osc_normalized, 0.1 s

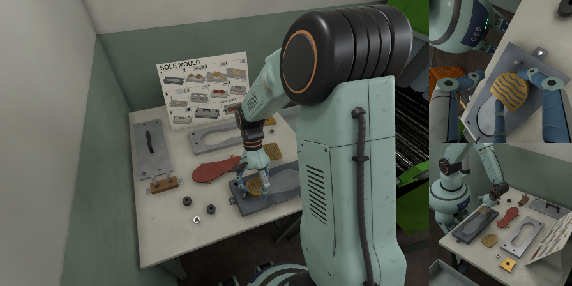R 287 -52 927, -54 0 -84, 84 -1 -54, 68, tips 0 -40 147, 38 20 147, -38 20 147. Base. Head -19 50. Camera 47 185 1526, 61 -21 -76, -32 -95 0

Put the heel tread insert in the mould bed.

[-0.003, 0.000, -0.005, 0.004, 0.001, 0.004, 0.25, 0.000, 0.000, 0.000, 0.000, 0.000, 0.000, 0.007, -0.001, -0.003, 0.000, 0.000, 0.000, 0.000, 0.000]
